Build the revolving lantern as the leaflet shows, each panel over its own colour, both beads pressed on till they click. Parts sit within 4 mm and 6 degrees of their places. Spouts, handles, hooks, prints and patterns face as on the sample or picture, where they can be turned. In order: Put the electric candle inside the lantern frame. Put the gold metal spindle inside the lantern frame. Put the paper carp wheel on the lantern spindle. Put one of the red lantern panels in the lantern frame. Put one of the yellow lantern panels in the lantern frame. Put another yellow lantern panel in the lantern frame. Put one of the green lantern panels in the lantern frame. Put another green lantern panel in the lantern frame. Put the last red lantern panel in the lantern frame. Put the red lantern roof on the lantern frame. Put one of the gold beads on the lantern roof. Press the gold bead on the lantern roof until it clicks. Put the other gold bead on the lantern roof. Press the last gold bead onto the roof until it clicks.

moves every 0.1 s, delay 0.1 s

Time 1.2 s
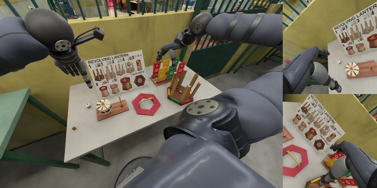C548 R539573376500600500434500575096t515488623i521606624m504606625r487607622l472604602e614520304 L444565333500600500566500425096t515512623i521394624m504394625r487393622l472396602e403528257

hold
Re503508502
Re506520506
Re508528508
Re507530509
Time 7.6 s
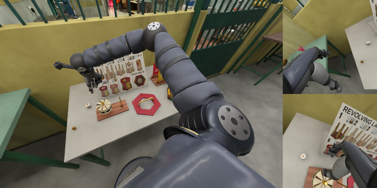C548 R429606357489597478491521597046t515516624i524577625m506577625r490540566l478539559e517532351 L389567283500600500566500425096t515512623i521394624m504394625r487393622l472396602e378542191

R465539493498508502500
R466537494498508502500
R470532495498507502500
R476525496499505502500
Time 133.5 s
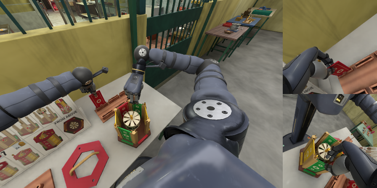C548 R499597329499600495463495407014t515532624i524561626m507561625r490540566l479539559e581564348 L432610351503600497568495427000t515461624i524446625m507446625r490460559l479460553e406552265

R500473499 L499471498e499481498
R500468499 L498462497r499499499l500499499
R500474499 L496455493
R500484500 L494451489501500500500
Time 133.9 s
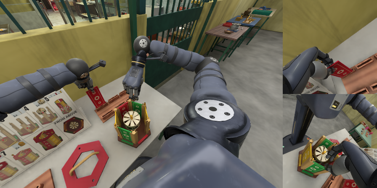C548 R499587329499600495463495407014t515532624i524561626m507561625r490540566l479539559e579562350 L432599350503600497568496427000t515461624i524446625m507446625r490459557l479459552e405545264

R500492500 L491449487m499506497r500499499
L490451484500500501500e492473485
L487457478e488475479
L482463471
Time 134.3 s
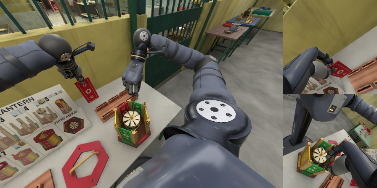C548 R499582329499600495463495407014t515532624i524561626m507561625r490540566l479539559e578561350 L428578345503600498568497427000t515461624i524446625m506446625r490458556l478459551e402535258

L477473464500500500500
L473482459
L472491456500500501500
L473496455e476500455
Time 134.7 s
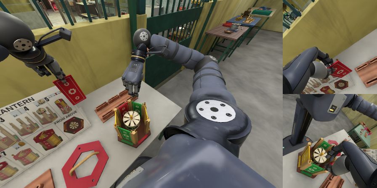C548 R499583329499600495463495407014t515532624i524561626m507561625r490540566l479539559e578561350 L419565330502600499568498427000t515461624i524445625m506447625r490458556l478459551e392529244

L473499455e478502453
L472499456500500500500e481505452
L472501456e484507451
L472502455500500501500
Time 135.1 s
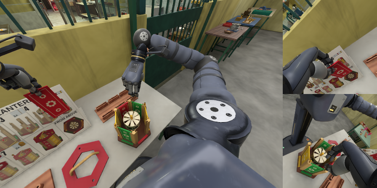C548 R499583329499600495463495407014t515532624i524561626m507561625r490540566l479539559e578561350 L407564311501600499568499427000t515461624i524445625m506447625r490458556l478459551e383530224

L473504456
L474506458
L477508464500500500500
L482508471
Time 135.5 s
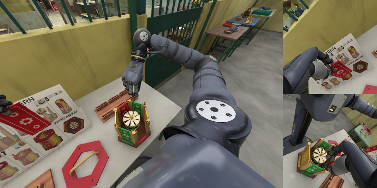C548 R499582329499600495463495407014t515532624i524561626m507561625r490540566l479539559e578561350 L395566292500600500568500427000t515461624i524445625m506447625r490458556l478459551e378536202

L488507481t500491497r500499500
L493505489
L497503495
hold
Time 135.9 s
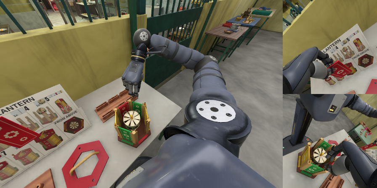C548 R499582329499600495463495407014t515532624i524561626m507561625r490540566l479539559e578561351 L389569283500600500568500427000t515461624i524446625m506447625r490457556l478459551e378540191

hold
R500500500
B498500506
B495500517
B492500530
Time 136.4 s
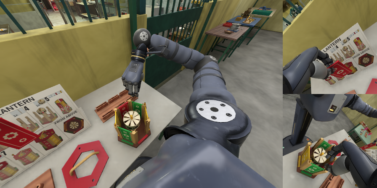C548 R499583329499600495463495407014t515532624i524561626m507561625r490540566l479539559e578561350 L389569282500600500568500427000t515461624i524446625m506447625r490457556l478459551e378540190

R499499498 L499499497 B489500542
B486499552
B483499560
B481499566
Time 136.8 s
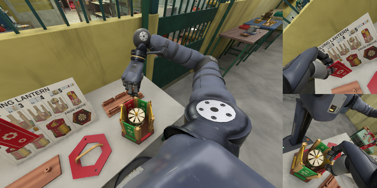C548 R499583329499600495463495407014t515532624i524561626m507561625r490540566l479539559e578562350 L389569282500600500568500427000t515461624i524446625m506447625r490457556l478459551e378540190

L501499499 B480499572
L501499499500499500500 B479498577
L500500499 B478498578
R499500499 B478498576
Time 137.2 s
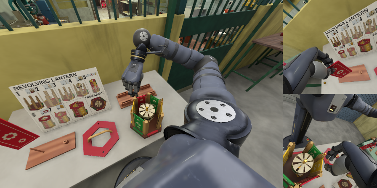C548 R499583329499600495463495407014t515532624i524561626m507561625r490540566l479539559e578562350 L389569282500600500569500427000t515461624i524446625m506447625r490457556l478459551e378540190

B479498574
R501500500 B480499570
B482499564
B484499557
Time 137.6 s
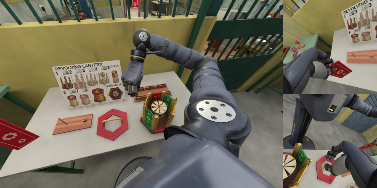C548 R498583329500600495463495407014t515532624i524561626m507561625r490540566l479539559e578562351 L389569282500600500569500427000t515461624i524446625m506447625r490457556l478459551e378540190

B487499549
R501500501 B490499537
L501500502t499492498i499505498 B493499525
B496499513
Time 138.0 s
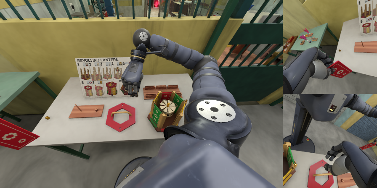C548 R499582329500600495463495407014t515532624i524561626m507561625r490540566l479539559e578562351 L389569282500600500569500427000t515461624i524446625m506447625r490457556l478459551e378540190

R501501501 L501500502500501501500 B498500501
B497500490
L500500501500500500500 B494500477
R502499499 B491500464
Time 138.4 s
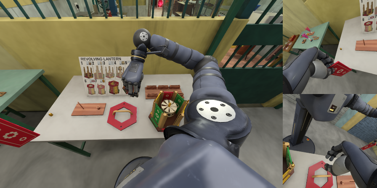C548 R499583329500600495463495407014t515532624i524561626m507561625r490540566l479539559e578562350 L389569282499600500568501427000t514461625i524446625m506447625r490457556l478459551e378540190

B487500452
L502499501e501495501 B484500443
R502500500 B482501434
L501499500 B481501427
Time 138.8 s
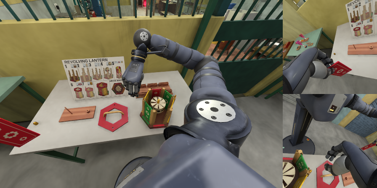C548 R499583329500600495463495407014t515532624i524561626m507561625r490540566l479539559e578561350 L389569283500600500568500427000t514461625i524446625m506447625r490457556l478459551e378539190

B480501423
Lt501491497 B479501421
B478501419
B478501420
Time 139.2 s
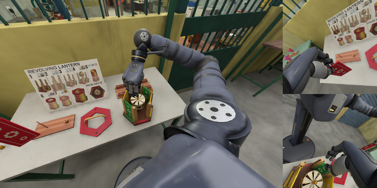C548 R499583329499600495463495407014t515532624i524561626m507561625r490540566l479539559e579561350 L389569283500600500568500427000t514461625i524446625m506447625r490457556l478459551e378539190

B479501423
B481501428
B483501435
B485501445
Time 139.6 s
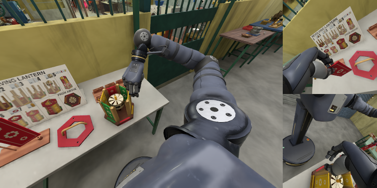C548 R499583329499600495463495407014t515532624i524561626m507561625r490540566l479539559e578561350 L389569283500600500568500427000t515461625i524446625m506447625r490457556l478459551e378539190

B488501456
B491501468
R498500500 L499500499 B495500481
hold
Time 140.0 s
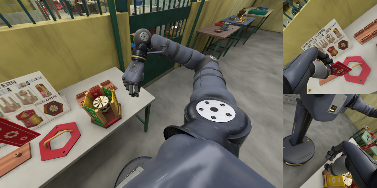C548 R499583329499600495463495407014t515532624i524561626m507561625r490540566l479539559e578561350 L389569283500600500568500427000t515461625i524446625m506447625r490457556l478459551e378539190

R497500500 L498501499
hold
L500500499
hold
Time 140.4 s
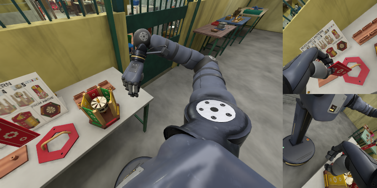C548 R499583329500600495463495407014t515532624i524561626m507561625r490540566l479539559e578562350 L389569282500600500568500427000t515461625i524446625m506447625r490457556l478459551e379539190

hold
hold
hold
R500503500 L500503500
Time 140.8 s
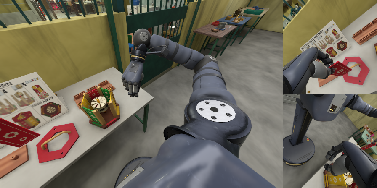C548 R499583329499600495463495407014t515532624i524561626m507561625r490540566l479539559e578562350 L389569282500600500568500427000t515461625i524446625m506447625r490457556l478459551e378539190

R500510500e500509500 L500509500e500509500
R500518500e500518500 L500518500e500518500
R500523500e500522500 L500524500e500523500
R500525500e501522499 L500525500e500523499
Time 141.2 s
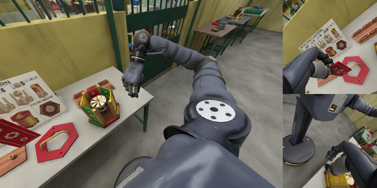C548 R499584329499600495463495407014t515532624i524561626m507561625r490540566l479539559e578562350 L389570282500600500568500427000t515461625i524446625m506447625r490457556l478459551e378539190

R500522500e501522500 L500522500e500522500
R500517500e499521501 L500517500e500520500
R500510500e498515501 L500509500e500514501
L500503500
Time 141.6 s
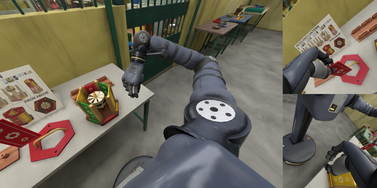C548 R499584329499600495463495407014t515532624i524561626m507561625r490540566l479539559e578562350 L389570283500600500568500427000t515461625i524446625m506447625r490457556l478459551e378539190

hold
hold
hold
R500500501 L501499500
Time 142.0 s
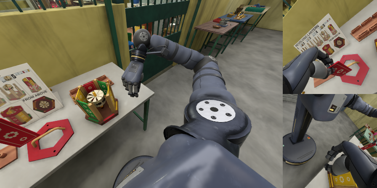C548 R499583329499600495463495407014t515532624i524561626m507561625r490540566l479539559e578562351 L389569283500600500568500427000t515461625i524446625m506447625r490457556l478459551e378539190

R496497504500503500500 L505495503
R490494509501507500500 L512488507
R482490517501512500500 L521479513501501499500
R475486525501517500500 L529472518502501499500
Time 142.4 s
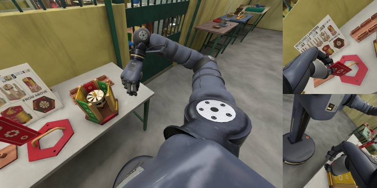C548 R497582331499600496459496409014t515532624i524561626m507561625r490540566l479539559e577562351 L391567284500600500568500427000t515461625i524446625m506447625r490457556l478459551e378538193

R470483529501520500500 L533468521502501499500
R468483530502521499500 L536469522501501498500e508474534
R468483529502521499500 L538472523502501498500
R470483528502521500500e478489507 L539476524502501498500
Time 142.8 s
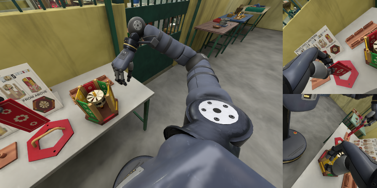C548 R485575343499600497435498424014t515532624i524561626m507561625r490540566l479540559e568560354 L405554292502600503567501426000t515461625i524446625m506447625r490457556l478459551e380529206

R475485524502518500500e482490505 L541481525502502498500
R480488519501514500500e484491504 L543485526
R486492513501509500500 L545490527502501499500
R492496508501506500500 L545496527502501498500
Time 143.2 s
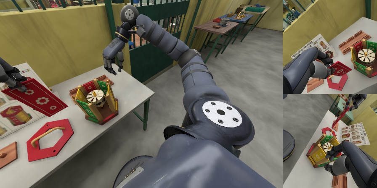C548 R473568353500600499418499443014t515532624i524561626m507561625r490540566l479539559e560557357 L423545303504600505566501425000t515461625i524446625m506447625r490457556l478459551e387519222

R497498504 L544500527502501498500
R499499501 L542503526502501498500e523491535
L537506522502501499500e521493529
L529509517502501499500e516498522
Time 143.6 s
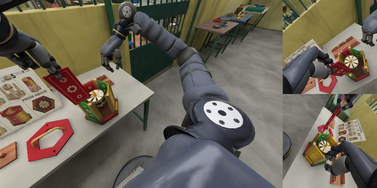C548 R471567356500600500415500448014t515532624i524561626m507561625r490540566l479539559e558556357 L442545315507600507565501424000t515461625i524446625m506447625r490457556l478459551e396514239

L518510510502501499500
L508509505501501499500
L502505501
L500502500
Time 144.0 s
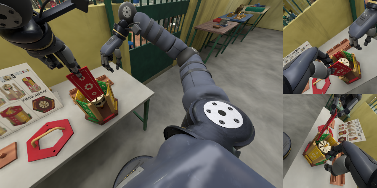C548 R471567356500600500415500448014t515532624i524561626m507561625r490540566l479540559e558556357 L451549320508599509564502423000t515461625i524446625m506447625r490457556l478459551e401514246

hold
hold
L501500499
hold
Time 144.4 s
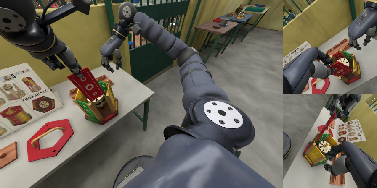C548 R471567356500600500415500448014t515532624i524561626m507561625r490540566l479540559e558556357 L451549321508599509564502423000t515461625i524446625m506447625r490457556l478459551e401515246

hold
L501499499
hold
L501500500
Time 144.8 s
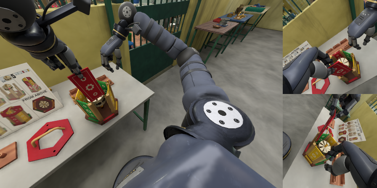C548 R471567356500600500415500448014t515532624i524561626m507561625r490540566l479539559e558556357 L451549320508599509564502423000t515461625i524446625m506447625r490457556l478459551e401515246

hold
hold
L500501499
L500503499
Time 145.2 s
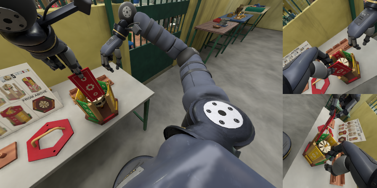C548 R471567356500600500415500448014t515532624i524561626m507561625r490540566l479539559e558556357 L452549320508599509564502423000t515461625i524446625m506447625r490457556l478459551e401515246

L500505500
L499506500
L498506499
L498506498
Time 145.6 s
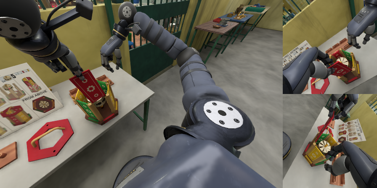C548 R471567356500600500415500448014t515532624i524561626m507561625r490540566l479540559e558556357 L451551320508599509564502423000t515461625i524446625m506447625r490457556l478459551e401516246

L499507498
L499507499
hold
L500502500
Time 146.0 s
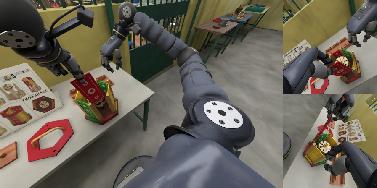C548 R471567356500600500415500448014t515532624i524561626m507561625r490540566l479539559e558556357 L451554320508599509564502423000t515461625i524446625m506447625r490457556l478459551e400517246

hold
hold
L502506502498500501500
L504514505496500503500
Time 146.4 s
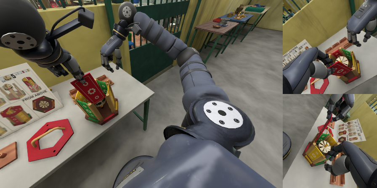C548 R471567356500600500415500448014t515532624i524561626m507561625r490540566l479539559e558556357 L451555320508599509564502423000t515461625i524446625m506447625r490457556l478459551e399517246

L506524509494500505500
L508533511493501505500
L506542508495501504500e508512517
L502547503e501516511
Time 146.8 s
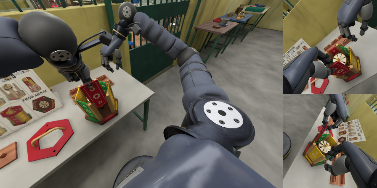C548 R471567356500600500415500448014t515532624i524561626m507561625r490540566l479540559e558556357 L453567323502600500563499422000t515461625i524446625m506447625r490457556l478459551e403520253

L500545499
L500540499
L500531500
L501523500
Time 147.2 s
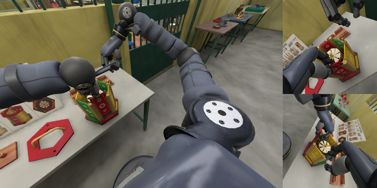C548 R471567356500600500415500448014t515532624i524561626m507561625r490540566l479540559e558556357 L454586324501600499563499422000t515461625i524446625m506447625r490457556l478459551e403528257

L500515500
L500509500
L500504499
hold
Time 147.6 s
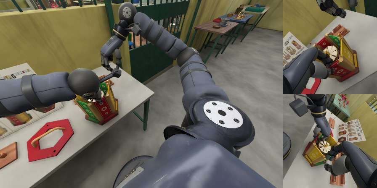C548 R471567356500600500415500448014t515532624i524561626m507561625r490540566l479539559e558556357 L454592324501600499563499422000t515461625i524446625m506447625r490457556l478459551e403532259

L499500500
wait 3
Lt500495499i500502500m500503499
Lt500499500i500500501m500501500
Lt500502500i500499500m500498500
Lt500503499i500497499m500497499
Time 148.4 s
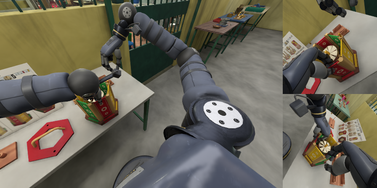C548 R471567356500600500415500448014t515532624i524561626m507561625r490540566l479539559e558556357 L454592324501600500563499422001t515462625i524446626m506446625r490457556l478459551e403533258

Lt500504499i500495499m500496499
Lt500505500i500494500m500494500r500501502l500501501
Lt500504500r500500504l500501504
Lr500501504l500501503
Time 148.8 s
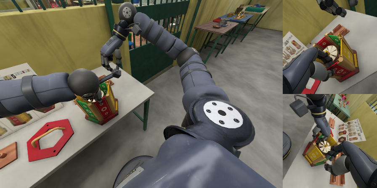C548 R471567356500600500415500448014t515532624i524561626m507561625r490540566l479539559e558556357 L454592324501600500563499422011t515467624i524440625m506441625r490458557l478459552e403533258

R504500502 L500495500r500503504l501502504
R511500506 L500487500r500503504l501501504
R522500513 L497480498t500506500i500494500m500493500r500501505l501501504e499488494
R534500520 L491475496e496485489
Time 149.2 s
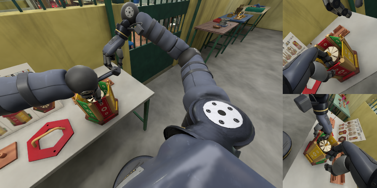C548 R474567357500600500415500448014t515532624i524561626m507561625r490540566l479540559e560556357 L454588324501600499563499422014t515468624i524439625m506439625r490460563l479461557e403531258

R539500522 L480474491r500500502l500500502e487487480
R536500520 L466476485500499500500r500500501e478492470
R526500515 L456480481i500499500e474495462
R516500510 L452482479500499500500e474497458
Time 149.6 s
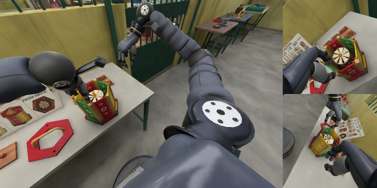C548 R489567366499600500415499448014t515532624i524561626m507561625r490540566l479540559e570556354 L442578319500600500564499423026t515474624i524433625m506432625r490460566l479461560e397526249

R509499505 L452485479e476500457
R504499502 L452489479500499500500e478504457
L452497479e480508457
L452507480500499500500
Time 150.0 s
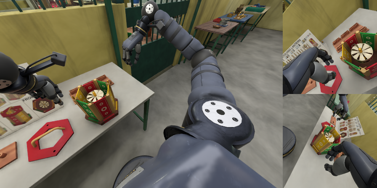C548 R493567369500600500415500448014t515532624i524561626m507561625r490540566l479540559e573556353 L422572310501600500565500424027t515474624i524433625m506432625r490460566l479461560e386526231

L455520481
L459530483500499501500
L464537485500498501500
L468541486e493521474
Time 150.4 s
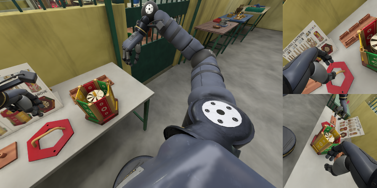C548 R493567369500600500415500448014t515532624i524561626m507561625r490540566l479540559e573556353 L403582302500600500566500424027t515474624i524433625m506432625r490460566l479461560e380534214

L471544487500499500500
L472544488500499500500
L474541489
L478535490
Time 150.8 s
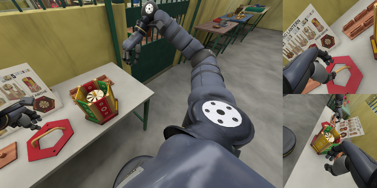C548 R493567369500600500415500448014t515532624i524561626m507561625r490540566l479540559e573556353 L390600297500600500567500426027t515474624i524433625m506432625r490460566l479461560e377544204

L484526493500499500500
L490516496
L495509498
hold
